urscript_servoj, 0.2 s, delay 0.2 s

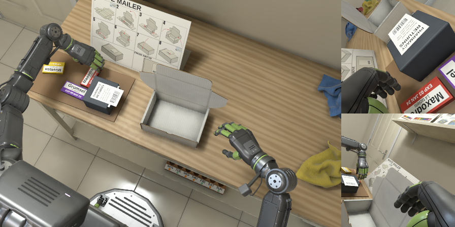R joints 37 65 -14 99 121 -69 -32, 458 -267 1084, 8 53 -84, 53 69 48, 50, tips 15 14 124, 21 79 125, 4 79 125, -13 79 122, -27 82 109. L joints 60 43 -43 47 95 -86 -95, 570 369 866, 15 1 -99, -8 100 0, 69, tips 15 -5 124, 21 -89 125, 4 -89 126, -12 -90 122, -28 -91 109. Torso joints 409. Base. Camera 126 -263 2058, 32 18 -93, 48 -88 0
servoj([0.6436, 1.1334, -0.2455, 1.7315, 2.1156, -1.2014, -0.5616]) # right
rq_move(121) # right
set_thumb([0.015, 0.014, 0.124]) # right
set_index([0.021, 0.079, 0.125]) # right
set_middle([0.004, 0.079, 0.125]) # right
set_ring([-0.013, 0.079, 0.122]) # right
set_little([-0.027, 0.082, 0.109]) # right
servoj([1.0474, 0.7540, -0.7491, 0.8219, 1.6544, -1.5004, -1.6531]) # left
rq_move(71) # left
set_thumb([0.015, -0.005, 0.124]) # left
set_index([0.021, -0.089, 0.125]) # left
set_middle([0.004, -0.089, 0.126]) # left
set_ring([-0.012, -0.090, 0.122]) # left
set_little([-0.028, -0.091, 0.109]) # left
set_torso([0.409])
set_base([0.000, 0.000, 0.0000])

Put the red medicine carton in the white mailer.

servoj([0.6425, 1.1342, -0.2443, 1.7328, 2.1164, -1.2008, -0.5616]) # right
rq_move(122) # right
set_index([0.021, 0.080, 0.125]) # right
set_ring([-0.013, 0.080, 0.122]) # right
servoj([1.0104, 0.7066, -0.7448, 0.7301, 1.6387, -1.4522, -1.7355]) # left
rq_move(98) # left
set_thumb([0.015, -0.008, 0.124]) # left
set_index([0.021, -0.087, 0.125]) # left
set_middle([0.004, -0.086, 0.126]) # left
set_ring([-0.012, -0.087, 0.122]) # left
set_little([-0.027, -0.089, 0.109]) # left
set_base([0.000, 0.000, 0.0001])
